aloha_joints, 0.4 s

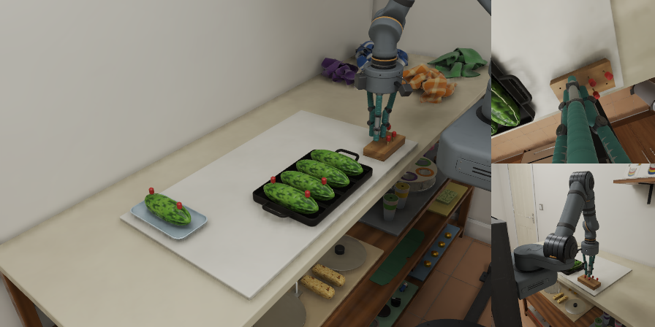R joints 68 -89 30 127 -7 27 -8, 395 -42 65, 0 0 -100, 37 -93 0, 18. Torso joints 811. Base. Camera -146 1034 671, 61 -61 -51, -73 -68 -6
[1.195, -1.555, 0.517, 2.217, -0.127, 0.475, -0.136, 0.14, 0.811, 0.000, 0.000, 0.000]

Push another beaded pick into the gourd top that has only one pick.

[1.195, -1.555, 0.516, 2.217, -0.127, 0.475, -0.136, 0.06, 0.811, 0.000, 0.000, 0.000]
